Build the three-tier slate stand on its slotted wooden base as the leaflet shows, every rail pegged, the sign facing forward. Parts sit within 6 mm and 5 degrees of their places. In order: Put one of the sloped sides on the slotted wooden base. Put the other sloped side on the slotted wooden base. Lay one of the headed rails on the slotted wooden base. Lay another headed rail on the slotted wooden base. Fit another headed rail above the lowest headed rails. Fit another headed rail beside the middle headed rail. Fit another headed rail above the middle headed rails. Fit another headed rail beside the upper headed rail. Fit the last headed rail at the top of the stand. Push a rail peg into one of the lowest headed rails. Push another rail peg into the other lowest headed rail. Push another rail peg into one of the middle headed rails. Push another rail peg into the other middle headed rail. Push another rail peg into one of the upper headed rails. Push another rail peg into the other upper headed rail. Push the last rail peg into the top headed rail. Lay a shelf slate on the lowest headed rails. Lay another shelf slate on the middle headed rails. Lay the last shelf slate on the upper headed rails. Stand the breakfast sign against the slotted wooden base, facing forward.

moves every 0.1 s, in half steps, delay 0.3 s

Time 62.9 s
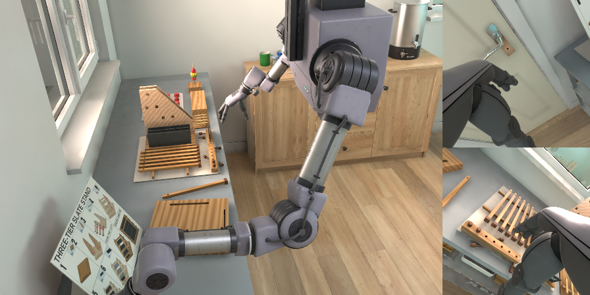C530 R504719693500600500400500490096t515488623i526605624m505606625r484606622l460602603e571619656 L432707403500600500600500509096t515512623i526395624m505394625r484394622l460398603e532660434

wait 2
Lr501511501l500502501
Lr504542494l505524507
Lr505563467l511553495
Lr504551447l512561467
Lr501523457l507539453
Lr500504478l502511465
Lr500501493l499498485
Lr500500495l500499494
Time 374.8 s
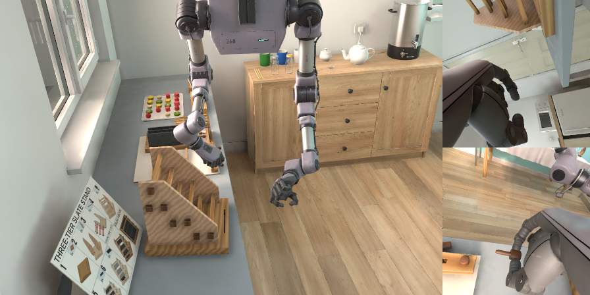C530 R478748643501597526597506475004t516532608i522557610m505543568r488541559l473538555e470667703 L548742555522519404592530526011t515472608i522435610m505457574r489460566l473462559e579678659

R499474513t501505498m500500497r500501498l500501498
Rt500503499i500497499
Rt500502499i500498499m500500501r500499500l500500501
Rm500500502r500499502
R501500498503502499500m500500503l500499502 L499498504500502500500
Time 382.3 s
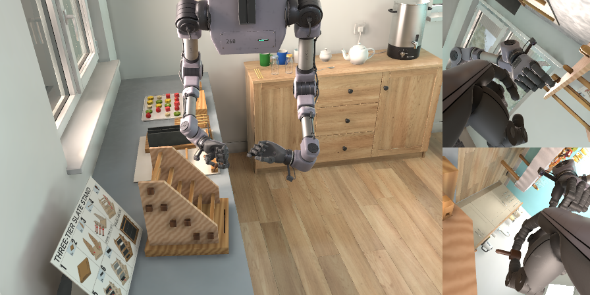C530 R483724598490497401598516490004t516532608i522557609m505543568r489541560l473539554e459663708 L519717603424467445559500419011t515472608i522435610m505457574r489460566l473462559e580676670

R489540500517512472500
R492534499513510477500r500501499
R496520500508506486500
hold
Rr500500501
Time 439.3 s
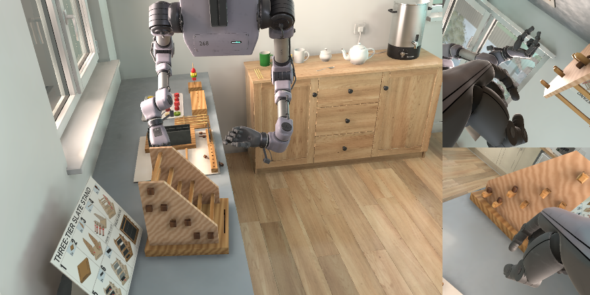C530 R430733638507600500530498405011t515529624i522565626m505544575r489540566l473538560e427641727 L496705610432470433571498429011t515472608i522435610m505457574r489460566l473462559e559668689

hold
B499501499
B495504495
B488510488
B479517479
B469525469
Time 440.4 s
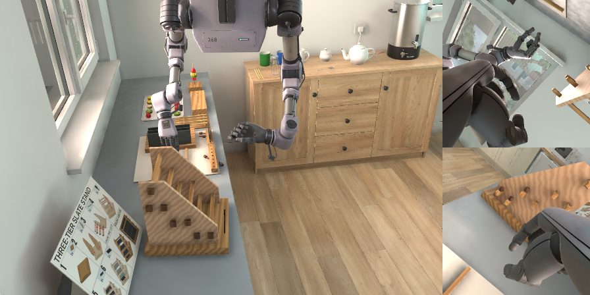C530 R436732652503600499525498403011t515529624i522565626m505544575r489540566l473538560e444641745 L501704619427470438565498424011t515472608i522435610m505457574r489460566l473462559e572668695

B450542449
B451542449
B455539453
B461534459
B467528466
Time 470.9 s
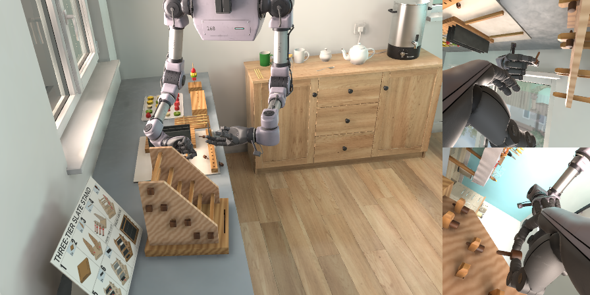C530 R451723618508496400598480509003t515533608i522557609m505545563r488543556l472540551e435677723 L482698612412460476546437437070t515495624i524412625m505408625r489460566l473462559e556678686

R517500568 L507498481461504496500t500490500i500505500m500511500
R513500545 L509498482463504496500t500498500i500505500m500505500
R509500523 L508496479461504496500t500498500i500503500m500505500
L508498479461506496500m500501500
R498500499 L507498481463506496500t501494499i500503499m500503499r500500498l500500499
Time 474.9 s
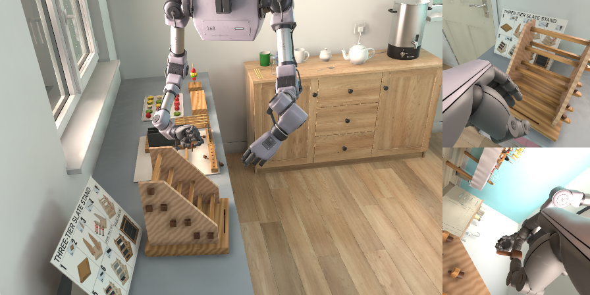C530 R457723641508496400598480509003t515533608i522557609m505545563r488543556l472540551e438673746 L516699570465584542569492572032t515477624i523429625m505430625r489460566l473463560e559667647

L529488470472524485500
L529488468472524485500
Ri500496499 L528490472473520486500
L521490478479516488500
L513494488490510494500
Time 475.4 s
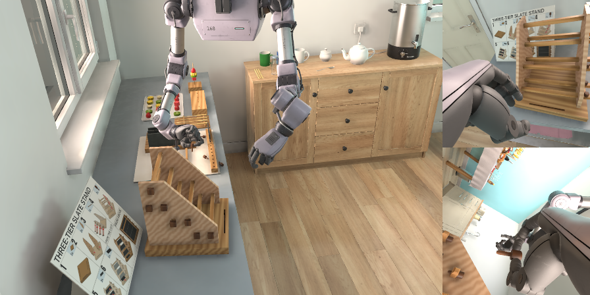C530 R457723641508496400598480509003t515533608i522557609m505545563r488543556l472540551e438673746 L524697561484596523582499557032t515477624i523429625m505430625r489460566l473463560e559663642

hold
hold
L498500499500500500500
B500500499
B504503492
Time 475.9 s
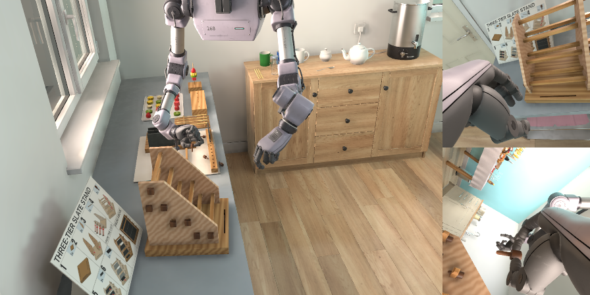C530 R457723641508496400598480509003t515533608i522557610m505545563r488543556l472540551e438673746 L529696557493599513587500549032t515477624i523429625m505430625r489460566l473463560e560662639

B512508479
L501498498 B521513464
B529518450
B535522440
B541525431
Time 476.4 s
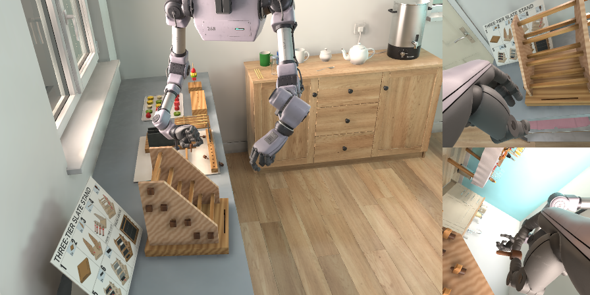C530 R456723640505496400598480505003t515533608i522557610m505545563r488543556l472540551e440673745 L523696553493599513589500545032t515477624i523429625m505430625r489460566l473463560e558662636

B544526426
R499498497 B544525426
B543525427
B539523433
B535521440
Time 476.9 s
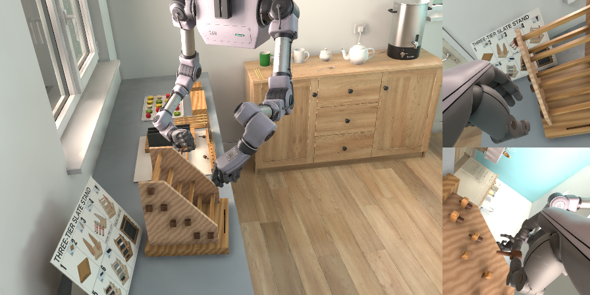C530 R445723630481496402596480482003t515533608i522557610m505545563r488543556l472540551e454673738 L490696530497599514597500523032t515477624i523429625m505430625r489460566l473463560e545662604

B528517452
B520512465
B510506481
hold
hold
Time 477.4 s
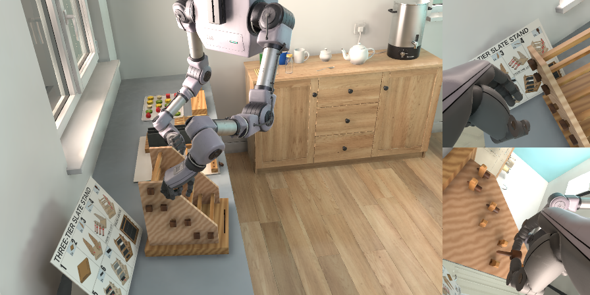C530 R434723625461496408591480463003t515533608i522557610m505545563r488543556l472540551e466673727 L457695517500599514600500502032t515477624i523429625m505430625r489460566l473463560e523662575

hold
hold
hold
hold
R501496496499498513500 L500520500
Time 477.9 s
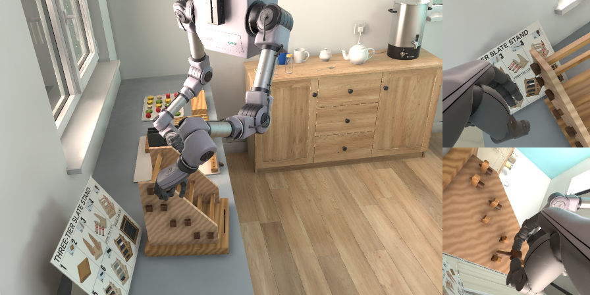C530 R432723625458496409589480460003t515533608i522557610m505545563r488543556l472540551e467673725 L452696516500599514600500499032t515477624i523429625m505430625r489460566l473463560e520662572

R504492491496494526500 L498544499
R505488487495492535500 L497572501
R503486486496492537500 L496586499
R503486486496492539500 L498594499
R502488488496492539500 L496588499
R502488488495490536500 L496570500
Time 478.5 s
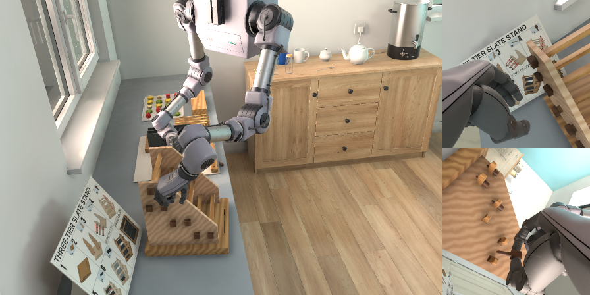C530 R433721623462487408593493463003t515533608i522557610m505545563r488543556l472540551e467673724 L451704516500599515600500499032t515477624i523429625m505430625r489460566l473463560e519662573

R502488488495490536500 L498548499
R502486488494492538500 L500524500
R502488490494492538500 L500508500
R502490490494492538500
R502488490494492538500
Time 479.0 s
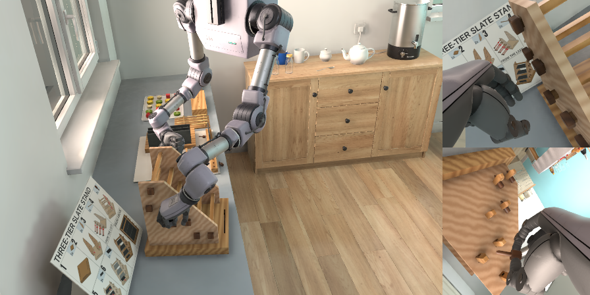C530 R434717620477472407592525470003t515533608i522557610m505545563r488543556l472540551e467674722 L451724516500599515600500499032t515477624i523429625m505430625r489460566l473463560e516661573

R501488492495490536500
R501490492495490536500
R498490493492490538500i500495497
R499490491492490538500
R498490493492490538500
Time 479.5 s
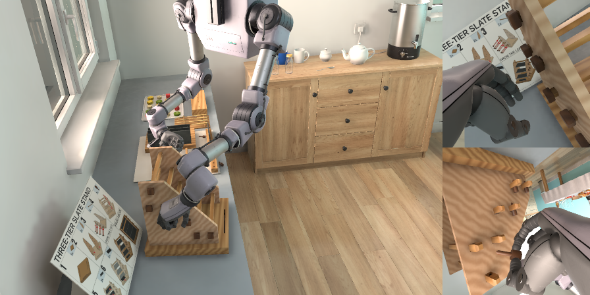C530 R435714617494463407582552474003t515533608i522557610m505545563r488543556l472540551e466675720 L451725516500599514600500499032t515477624i523429625m505430625r489460566l473463560e516661573

R498490493492492538500
R498490495492492538500
R498490495495490536500
R496490494495490536500
R496492494492490538500
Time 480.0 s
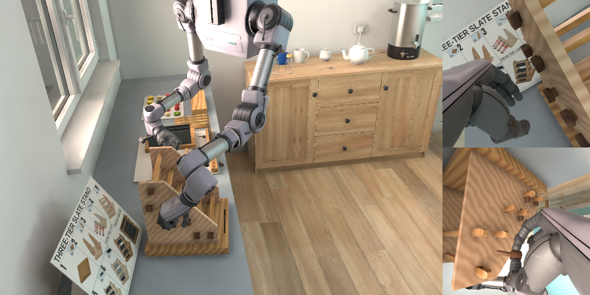C530 R436711615519458411559577476003t515533608i522557609m505545563r488543556l472540551e466675718 L451725516500599514600500499032t515477624i523429625m505430625r489460566l473463560e516661573

R495492496492490538500
R493492497493490536500
R493492497495488536500
R493492497494488538500
R493492497493488536500
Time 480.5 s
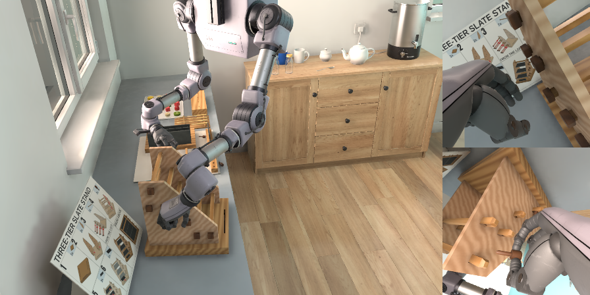C530 R436709614539462416534591475003t515533608i522557609m505545563r488543556l472540551e466676716 L451725516500599514600500499032t515477624i523429625m505430625r489460566l473463560e516661573

R490492498493488536500
R490490498495490536500
R489492500495490536500
R489492500495488536500
R485492501495488536500
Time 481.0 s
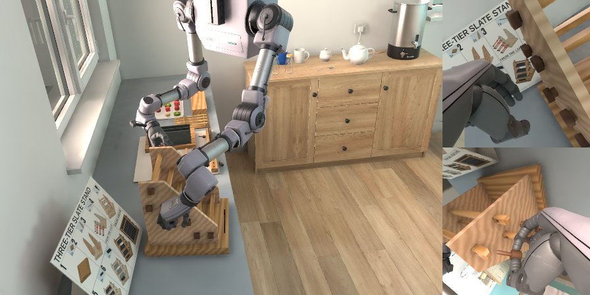C530 R434707614561475424503596471003t515533608i522557609m505545563r488543556l472540551e465676714 L451725516500599514600500499032t515477624i523429625m505430625r489460566l473463560e516661573

R485490501496488537500
R486492503496486537500
R484490502496486537500
R482490502496488537500
R480488503496488537500
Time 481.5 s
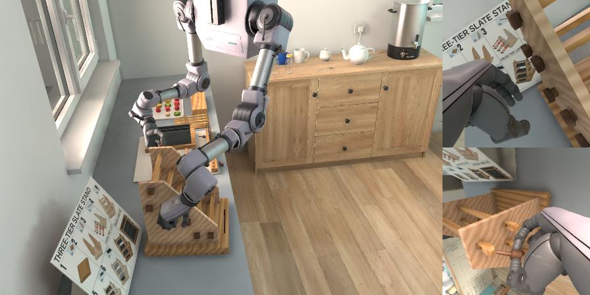C530 R431706614572493431477591466003t515533608i522557609m505545563r488543556l472540551e465677712 L451725516500599514600500499032t515477624i523429625m505430625r489460566l473463560e516661573

R481490505498486538500
R478488507498486538500
R479488505499486536500
R476486506501486537500
R476486508501486537500
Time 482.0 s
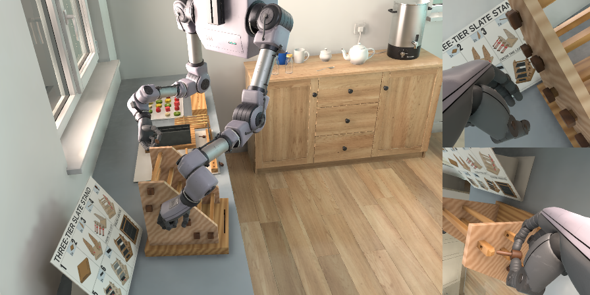C530 R427704616579518441452577459003t515533608i522557609m505545563r488543556l472540551e464677710 L451725516500599514600500499032t515477624i523429625m505430625r489460566l473463560e516661573

R475486510501486537500
R475486510503488537500
R473482509503488537500
R472482511504486536500
R471480515505486536500 L500500500
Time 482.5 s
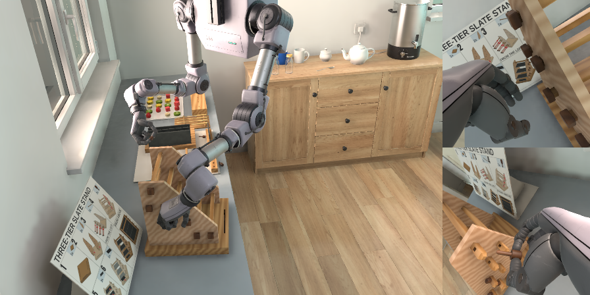C530 R420702618574547452433555450003t515533608i522557609m505545563r488543556l472540551e463678707 L451725516500599514600500499032t515477624i523429625m505430625r489460566l473463560e516661573

R470478516507486537500
R470478516507488537500
R470476516507488537500
R471474519508488535500
R469472520510488536500
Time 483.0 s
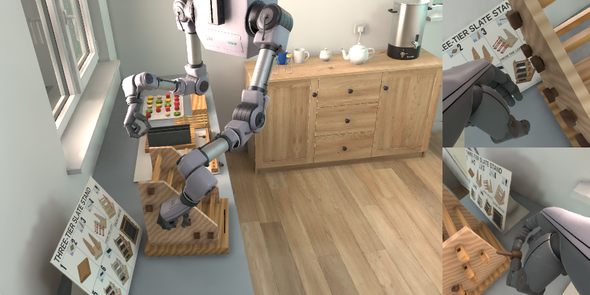C530 R412697622559572463424533443003t515533608i522557609m505545563r488543556l472540551e463678704 L451725516500599514600500499032t515477624i523429625m505430625r489460566l473463560e516661573

R467472524512488537500
R469470525512488535500
R468466526514490535500
R468464528514490535500
R471464532516490536500
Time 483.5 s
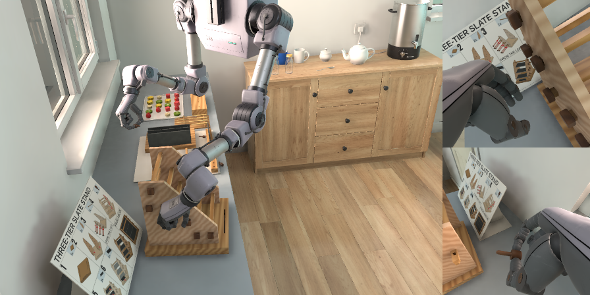C530 R403691628535590475424512437003t515533608i522557609m505545563r488543556l472540551e463678702 L451725516500599514600500499032t515477624i523429625m505430625r489460566l473463560e516661573

R472462534517492534500
R476464529515494529500
R477470526514494525500
R487482517509496516500
hold
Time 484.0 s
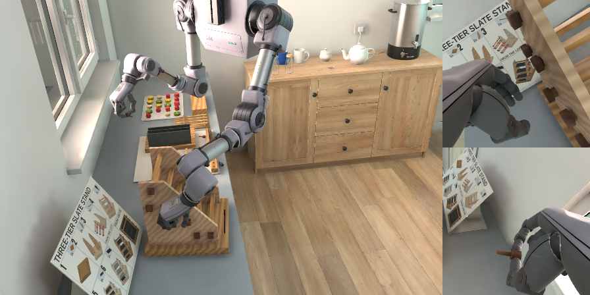C530 R393682637505599490428497430003t515533608i522557609m505545563r488543556l472540551e462678699 L451725516500599514600500499032t515477624i523429625m505430625r489460566l473463560e516661573

R500500500t501504499
hold
L499502502
L501520509
L502538518498502499500
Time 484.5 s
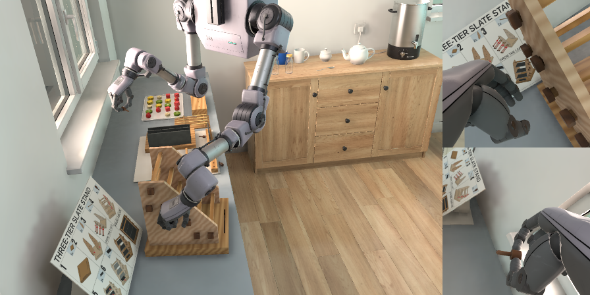C530 R390678640493600496431492428003t515533608i522557609m505545563r488543556l472540551e462678698 L451725516500599514600500499032t515477624i523429625m505430625r489460566l473463560e516661573

L502546529
L502544535
L502528533
L501508526
L500500522
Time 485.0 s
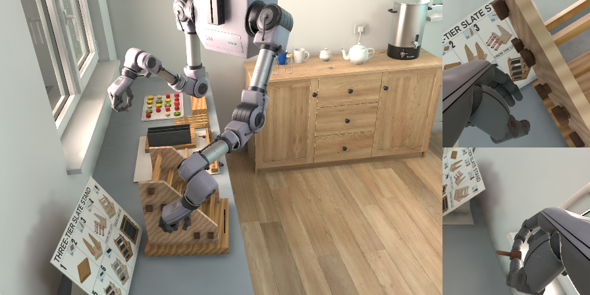C530 R390678640493600496431492428003t515533608i522557609m505545563r488543556l472540551e462678698 L451732519500599514600500498032t515477624i523429625m505430625r489460566l473463560e515662575

L499500519
L500500511
hold
L500500500
hold
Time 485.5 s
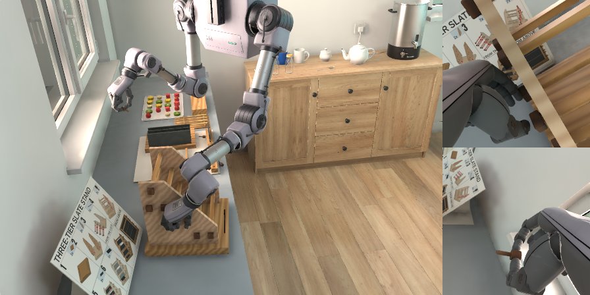C530 R390678640493600496431492428003t515533608i522557609m505545563r488543556l472540551e462678698 L451735526500599513600500498032t515477624i523429625m505430625r489460566l473463560e517666581

R503502499499500497500 L499500497
R512516490496502488500 L499494485
R524532481491504477500 L499486470
R535542475486506469500 L500470460
R537544476485506466500 L499456459
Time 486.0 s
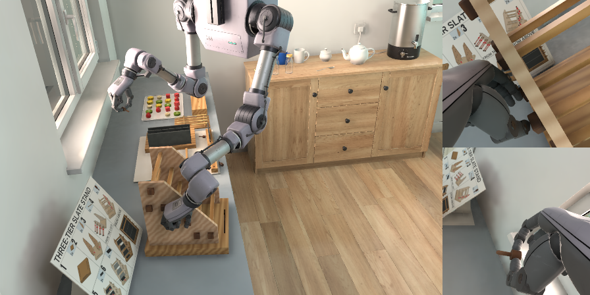C530 R390678640494600496431493428003t515533608i522557609m505545563r488543556l472540551e462678698 L451735527500599514600500498032t515477624i523429625m505430625r489460566l473463560e517666582

R541546477486508465500 L500458466
R541542477486508465500 L500470477
R544540480486508463500 L500482489
R543536482489510462500
R542534484491510462500
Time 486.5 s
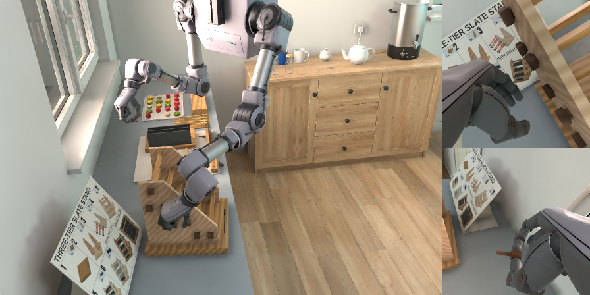C530 R401689633523596483426506433003t515533608i522557609m505545563r488543556l472540551e465678701 L451727517500599514600500498032t515477624i523429625m505430625r489460566l473463560e516662574

R544534485493510463500
R543530489493512463500
R542528490493512463500
R541526492495512464500
R540524492495512464500
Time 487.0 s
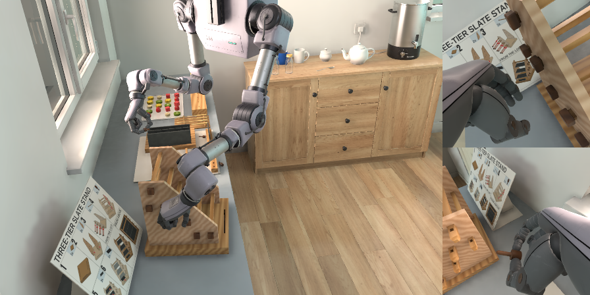C530 R414698628552581472426526438003t515533608i522557609m505545563r488543556l472540551e468678706 L451725516500599514600500498032t515477624i523429625m505430625r489460566l473463560e516661573

R540522492495512462500 L501500498
R540522496497512463500
R538518495499514463500
R538518495499514463500
R537516497499514463500
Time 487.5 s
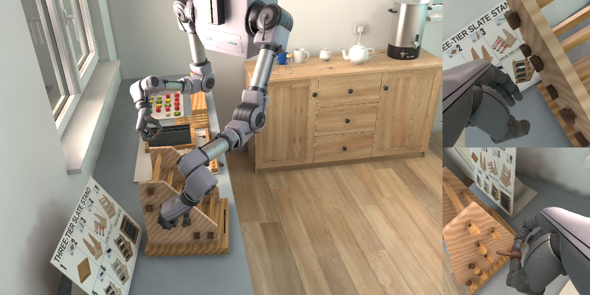C530 R425704626572558462432548444003t515533608i522557609m505545563r488543556l472540551e470677710 L451725516501599514600500498032t515477624i523429625m505430625r489460566l473463560e516661573

R537514499499512463500
R534514500502512462500
R532512500502514462500
R532510501504514463500
R533510504504512463500
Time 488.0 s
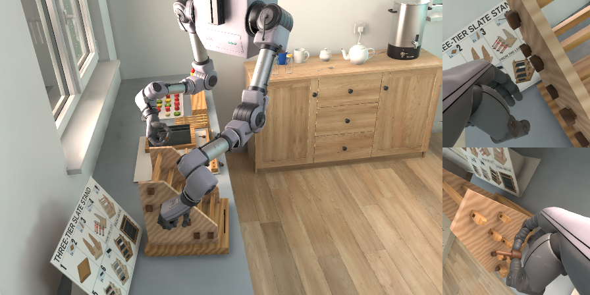C530 R436707625582531452446569452003t515533608i522557609m505545563r488543556l472540551e473676714 L451725516501599514600500498032t515477624i523429625m505430625r489460566l473463560e516661573

R529510503503512465500
R527510502504514463500
R526508504505514464500
R526506504505512464500
R524506505505512464500
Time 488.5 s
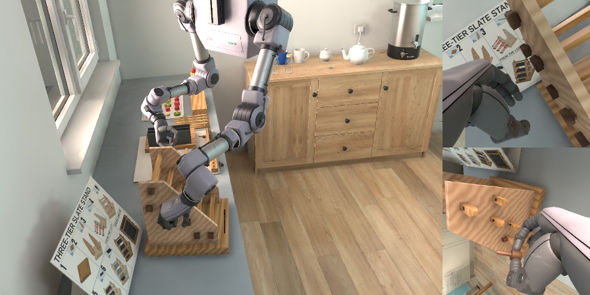C530 R444709625581504442467585459003t515533608i522557609m505545563r488543556l472540551e475675718 L451725516500599514600500498032t515477624i523429625m505430625r489460566l473463560e516661573

R524508505505512464500
R523506507507512464500
R523506507507512464500
R521506508507512464500
R519504507505512464500
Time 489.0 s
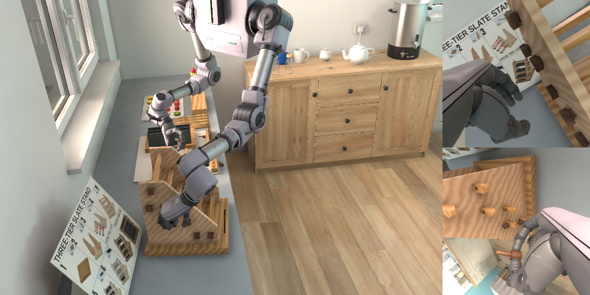C530 R451710625571481432494594467003t515533608i522557609m505545563r488543556l472540551e477673721 L451725516500599514600500498032t515477624i523429625m505430625r489460566l473463560e516661573

R517504506507512464500
R517506506508510462500
R516506508508510462500
R514504509507510464500
R514504509509512465500
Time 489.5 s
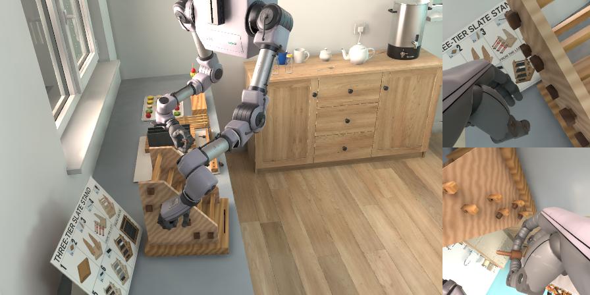C530 R455711627553465423522593472003t515533608i522557609m505545563r488543556l472540551e480672725 L451725516500599514600500498032t515477624i523429625m505430625r489460566l473463560e516661573

R514506509510512463500
R514506509507510464500
R513506511508510462500
R511506511508510462500
R510506512508510462500
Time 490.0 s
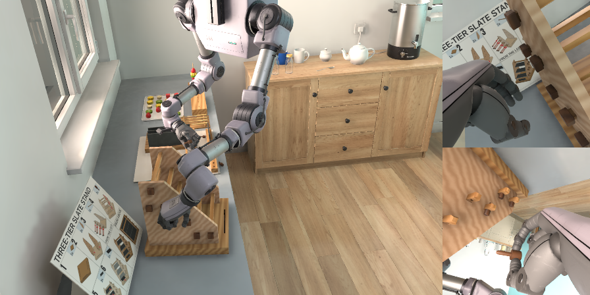C530 R458712629531456416550583475003t515533608i522557609m505545563r488543556l472540551e482670728 L451725516500599514600500498032t515477624i523429625m505430625r489460566l473463560e516661573

R508506512507510464500
R510506514509510465500
R510508514508510462500
R508508514508510462500
R506508513507510464500
